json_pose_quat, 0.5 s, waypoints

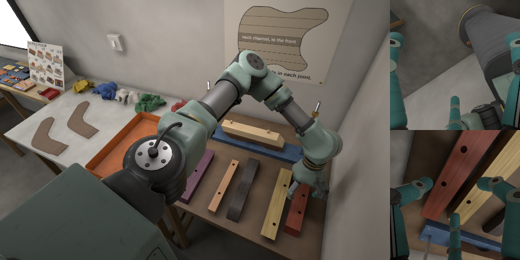R -168 -585 84, 0 0 -100, 99 14 0, 71, tips 0 -44 147, 38 22 147, -38 22 146. L 340 176 532, 0 0 -100, 0 -100 0, 142, tips 0 82 147, 71 -41 147, -71 -41 147. Base. Camera -165 -105 787, 49 -52 -70, -80 -59 -11
{"right": {"position": [-0.168, -0.585, 0.084], "rotation": [0.001, 0.658, 0.753, 0.001], "gripper": 0.071, "thumb": [0.000, -0.044, 0.147], "index": [0.038, 0.022, 0.147], "middle": [-0.038, 0.022, 0.146]}, "left": {"position": [0.340, 0.176, 0.532], "rotation": [0.000, -1.000, 0.000, 0.001], "gripper": 0.142, "thumb": [0.000, 0.082, 0.147], "index": [0.071, -0.041, 0.147], "middle": [-0.071, -0.041, 0.147]}, "base": [0.000, 0.000, 0.000]}

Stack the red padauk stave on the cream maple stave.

{"right": {"position": [-0.166, -0.584, 0.029], "rotation": [0.000, 0.661, 0.751, 0.001], "gripper": 0.072}, "left": {"rotation": [0.000, -1.000, 0.000, 0.000]}}
